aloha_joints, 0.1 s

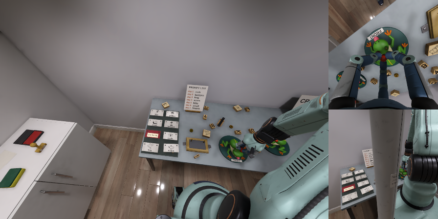R joints 35 28 129 5 20 -69, 304 -218 112, 0 0 -100, 88 48 0, 11, tips 0 -13 145, 12 7 145, -11 7 145. Torso joints 324. Base. Camera 42 219 768, 61 7 -79, 11 -99 0
[0.614, 0.483, 2.260, 0.095, 0.350, -1.200, 0.08, 0.000, -0.013, 0.145, 0.012, 0.007, 0.145, -0.011, 0.007, 0.145, 0.324, 0.000, 0.000, 0.000]

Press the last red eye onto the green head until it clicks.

[0.595, 0.527, 2.266, 0.126, 0.302, -1.228, 0.11, 0.000, 0.010, 0.131, -0.017, -0.009, 0.123, 0.016, -0.010, 0.123, 0.324, 0.000, 0.000, 0.000]
